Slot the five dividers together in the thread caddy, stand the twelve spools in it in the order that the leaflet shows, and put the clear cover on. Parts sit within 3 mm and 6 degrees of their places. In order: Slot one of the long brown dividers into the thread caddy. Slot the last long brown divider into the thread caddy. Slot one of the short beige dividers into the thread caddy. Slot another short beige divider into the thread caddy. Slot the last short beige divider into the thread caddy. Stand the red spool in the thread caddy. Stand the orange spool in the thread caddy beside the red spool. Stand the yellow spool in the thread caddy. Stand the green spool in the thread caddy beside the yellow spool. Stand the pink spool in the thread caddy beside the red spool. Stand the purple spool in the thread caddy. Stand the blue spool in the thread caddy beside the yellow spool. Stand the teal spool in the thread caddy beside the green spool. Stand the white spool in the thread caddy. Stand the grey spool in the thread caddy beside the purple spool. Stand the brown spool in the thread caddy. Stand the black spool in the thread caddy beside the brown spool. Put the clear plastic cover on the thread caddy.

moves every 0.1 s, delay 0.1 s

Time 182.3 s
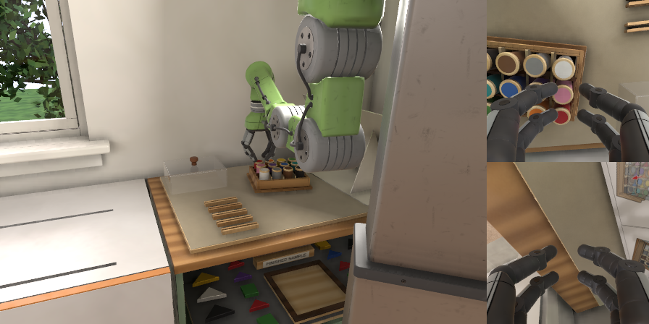C520 R644601537487596527401486502023t518480647i518520647m482520647r482480647e642546443 L511592518501600498403501476024t519520647i518480647m482480647r482520647e529549445

L448494503501496501500
L448493503501496501500
L449494503501497501500
Re500500502 L449493503501497501500e474485514
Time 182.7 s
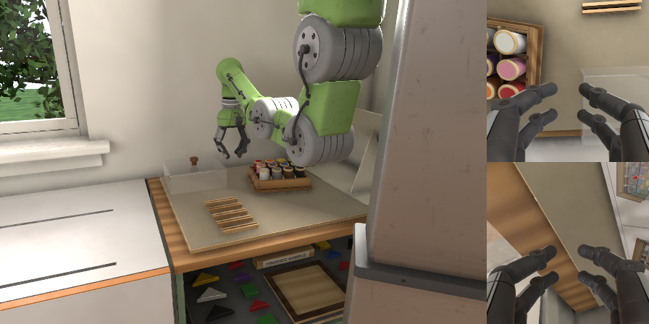C520 R644601537487596527401486502023t518480647i518520647m482520647r482480647e642546443 L488590520501600499404501471024t519520647i518480647m482480647r482520647e519545450

L449492503501497501500
L452492503501497501500
L456493503501497501500
L468497502501497501500
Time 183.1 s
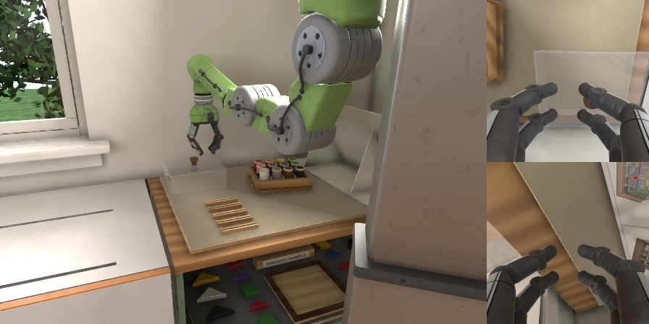C520 R644601537487596527401486502023t518480647i518520647m482520647r482480647e642546443 L467588521501600499406501467024t519520647i518480647m482480647r482520647e508538456

L480501500
L491502499
hold
hold
